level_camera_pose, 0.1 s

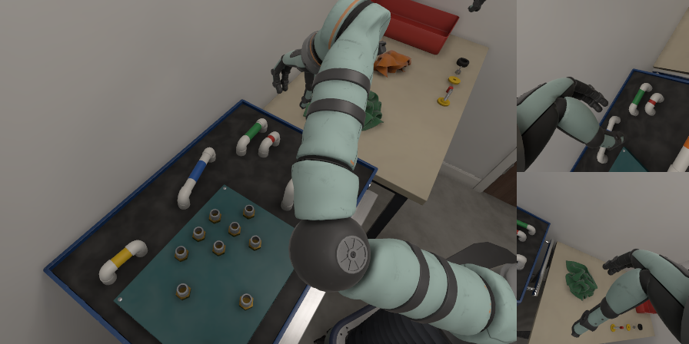R 435 242 550, 1 100 0, -44 0 90, 81, tips 13 -10 103, 18 89 104, 3 90 105. L 95 385 492, 1 100 -1, 61 -1 -79, 44, tips 13 -11 105, 18 -67 106, 4 -68 105. Base. Camera 645, 6 79 61, 100 -7 0
R609561387501600500456500590081t500500500i500500500m500500500 L524596373501600499561499421044t500500500i500500500m500500500 B500500500

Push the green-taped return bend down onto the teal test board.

L519607383500600500569500428026t501480497i500511499m500505499
